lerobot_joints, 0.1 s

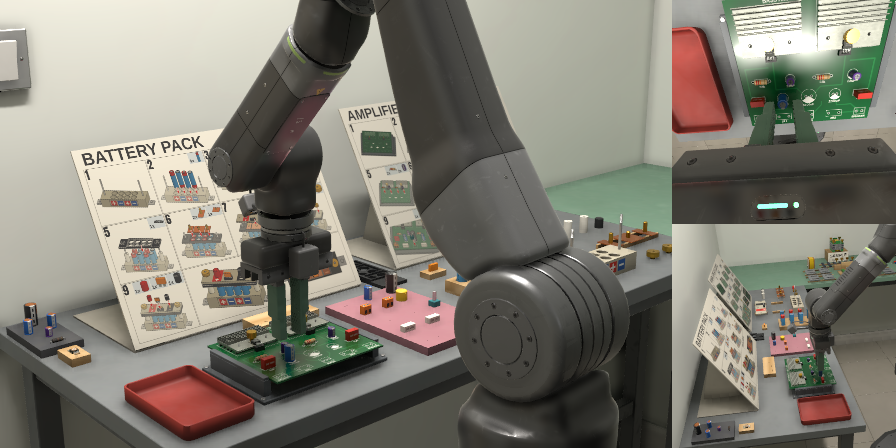R joints 8 35 101 0 44 4, 470 -122 64, 0 0 -100, -20 -98 0, 20. Torso joints 434. Base. Camera -312 769 529, 60 -76 -27, -79 -62 -1
{"j1.pos": 7.8, "j2.pos": 35.3, "j3.pos": 100.9, "j4.pos": -0.1, "j5.pos": 43.7, "j6.pos": 4.0, "grip.pos": 19, "t1.pos": 433.7, "forward.pos": 0.0, "left.pos": 0.0, "turn_left.pos": 0.0}

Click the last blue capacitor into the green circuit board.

{"j1.pos": 10.8, "j2.pos": 34.1, "j3.pos": 97.8, "j4.pos": -0.1, "j5.pos": 48.0, "j6.pos": 1.0, "grip.pos": 19, "t1.pos": 433.6, "forward.pos": 0.0, "left.pos": 0.1, "turn_left.pos": 0.0}
